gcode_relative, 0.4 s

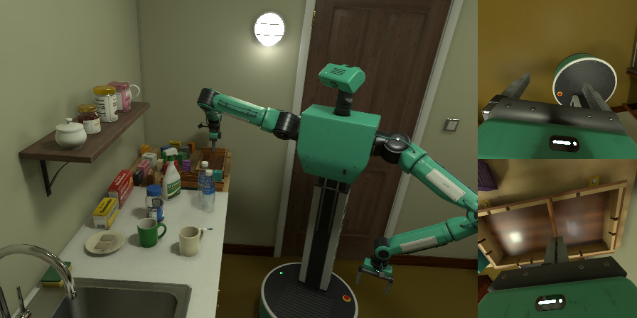R -123 -765 999, 0 -1 -100, -90 -43 0, 3. L 289 299 740, 0 0 -100, 0 -100 0, 110. Base. Camera 1565 221 1804, -83 -39 -41, -45 89 6

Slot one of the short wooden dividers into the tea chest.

T1 G91 G1 X0.0 Y1.1 Z-9.2 A0.0 B0.0 C0.0 S0.0
